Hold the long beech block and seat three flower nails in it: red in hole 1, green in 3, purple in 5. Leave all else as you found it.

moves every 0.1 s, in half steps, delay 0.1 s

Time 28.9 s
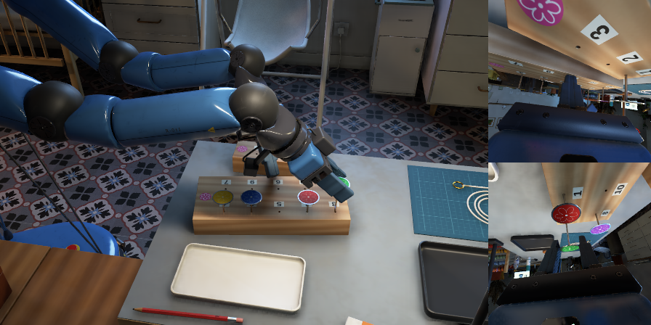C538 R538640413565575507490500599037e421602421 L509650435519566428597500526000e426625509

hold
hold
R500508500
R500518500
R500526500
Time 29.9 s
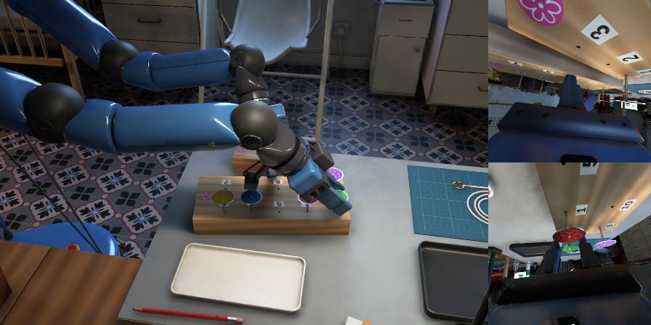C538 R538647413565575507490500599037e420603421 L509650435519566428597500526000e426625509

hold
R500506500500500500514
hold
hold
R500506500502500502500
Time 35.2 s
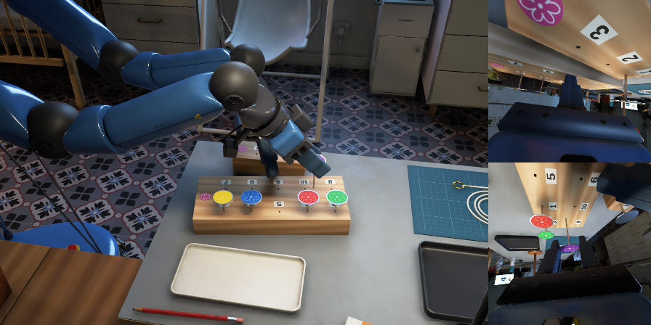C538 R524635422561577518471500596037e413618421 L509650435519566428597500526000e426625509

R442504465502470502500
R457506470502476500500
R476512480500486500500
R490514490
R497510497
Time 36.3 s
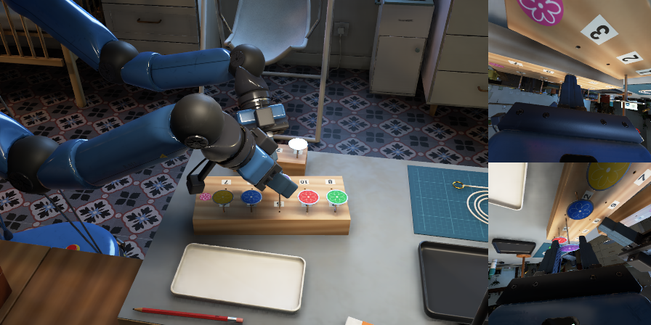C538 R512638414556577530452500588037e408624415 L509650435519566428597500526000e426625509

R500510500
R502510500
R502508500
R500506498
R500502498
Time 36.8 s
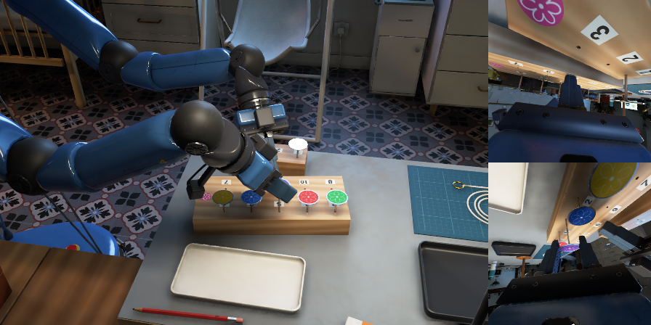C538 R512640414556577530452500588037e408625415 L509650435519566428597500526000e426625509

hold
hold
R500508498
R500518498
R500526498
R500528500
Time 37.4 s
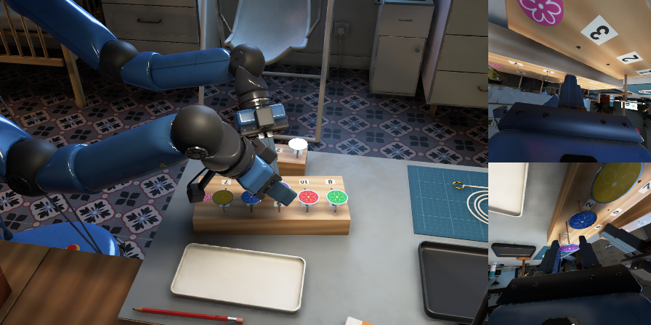C538 R512643414556577531452500588037e407626415 L509650435519566428597500526000e426625509

R500526500
R500522498
R500514498
hold
hold
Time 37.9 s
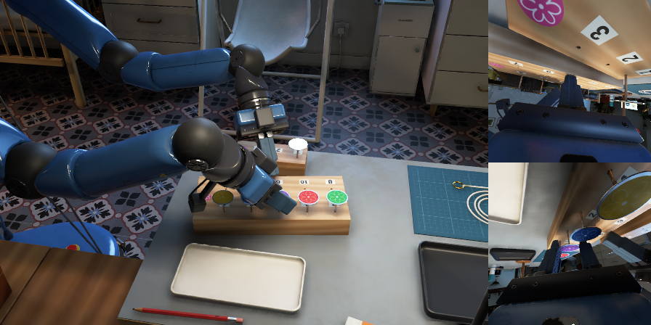C538 R512647414556577531452500588037e406627415 L509650435519566428597500526000e426625509

R500506498500500502514
hold
hold
R500504500
hold
hold
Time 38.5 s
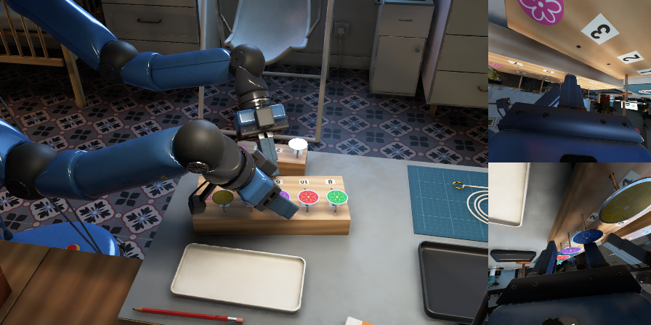C538 R512648414555577531452500588051e406627415 L509650435519566428597500526000e426625509

R500494500 L500500502
R500484500 L499490504
R500464498 L498468508
R498442500 L495440513
R487424495500500500540 L493420523500500500540
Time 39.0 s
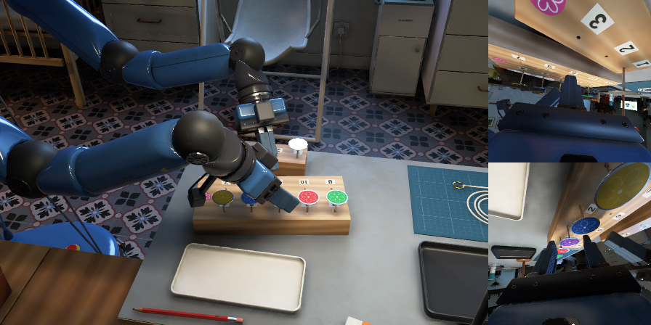C538 R512640414555577530452500588051e408625415 L508644436519567428597500526000e426625510

R472414486500500500540 L491410533500500500540
R464418480500500500540 L489412539500500500540
R464428480500500500540 L489424541500500500540
R471446483500500500540 L490444535500502502540
R480464489500500500528 L492464525500502502540
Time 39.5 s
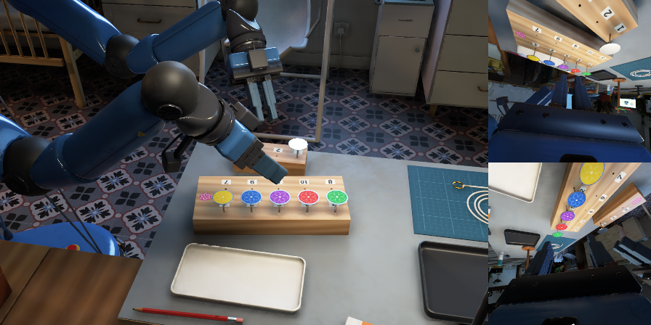C538 R503620409556577530453500588081e409622411 L506623446519567428597500526029e429623513

R489482495 L495480513500500500540
L499492506500500500526
hold
hold
hold
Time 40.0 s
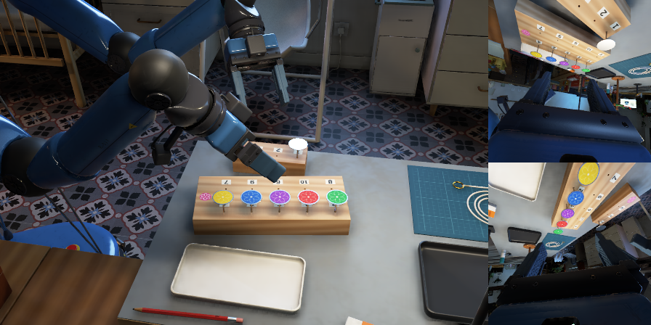C538 R502618408556577530452500588094e409621410 L505620448519567428597500526070e430622514

hold
hold
hold
hold
hold
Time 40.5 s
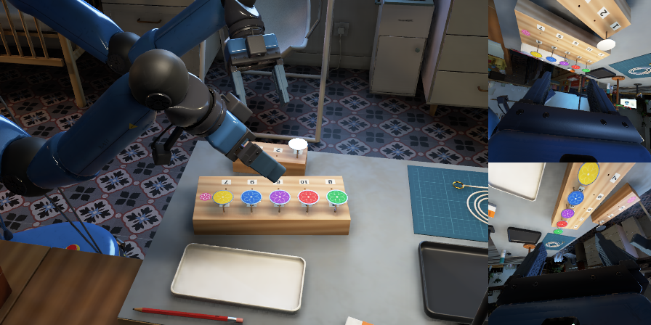C538 R502618408556577530452500588094e409621410 L505620448519567428597500526070e430622514

hold
hold
hold
hold
hold
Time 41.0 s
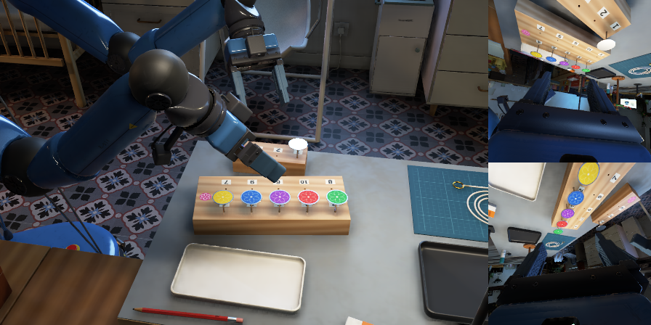C538 R502618408556577530452500588094e409621410 L505620448519567428597500526070e430622514

done
